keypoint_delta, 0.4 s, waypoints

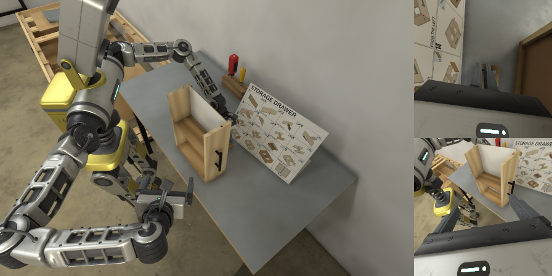R -106 589 290, 3 48 87, 100 3 -5, 110. L 114 947 690, 31 83 -47, -83 0 -55, 6. Base. Camera 1001, 0 80 60, 100 0 0

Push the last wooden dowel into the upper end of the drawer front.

R500500500 L501465497506499503496499497 B500500500
